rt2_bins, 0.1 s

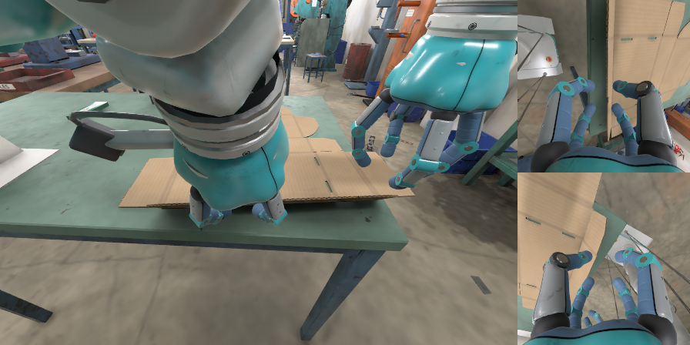R 346 -163 129, 0 1 -100, -95 31 0, 48, tips 0 -30 123, 30 0 123, 0 31 123, -30 0 123. L 317 20 108, 41 1 -91, 63 72 29, 39, tips 0 26 123, 26 0 123, 0 -26 123, -26 0 123. Base. Head 0 40. Camera 161 0 269, 77 0 -64, 0 -100 0

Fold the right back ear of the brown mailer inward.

0 128 128 128 128 128 128 158 128 128 128 128 128 128 128 128 128 128 128 128 129 128 127 128 128 129 190 128 125 127 124 128 127 128 132 127 131 128 127 128 128 128 128 128
